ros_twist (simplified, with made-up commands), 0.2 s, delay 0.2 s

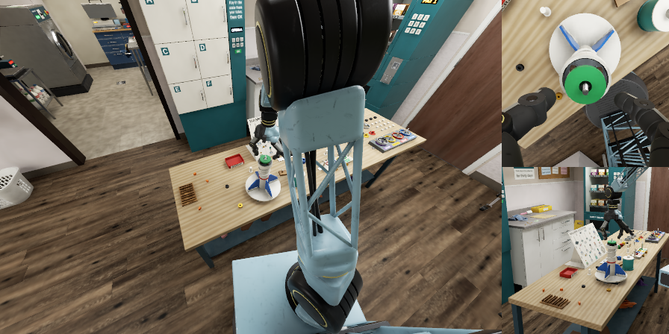R 621 29 300, -1 0 -100, -45 -90 0, 71, tips 0 -48 176, 30 125 157, 0 46 178, -30 125 156. Base. Camera 19 192 876, 67 -10 -74, -14 -99 0

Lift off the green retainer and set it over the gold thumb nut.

twist: {linear: {x: 0.000, y: 0.000, z: 0.000}, angular: {x: 0.00, y: 0.00, z: 0.00}}
gripper: {position: 0.072}
thumb: {thumb_x: 0.000, thumb_y: 0.000, thumb_z: 0.000}
index: {index_x: 0.000, index_y: 0.000, index_z: 0.000}
middle: {middle_x: 0.000, middle_y: 0.000, middle_z: 0.000}
ring: {ring_x: 0.000, ring_y: 0.000, ring_z: 0.000}
cmd_vel: {linear: {x: 0.000, y: 0.000}, angular: {z: 0.00}}
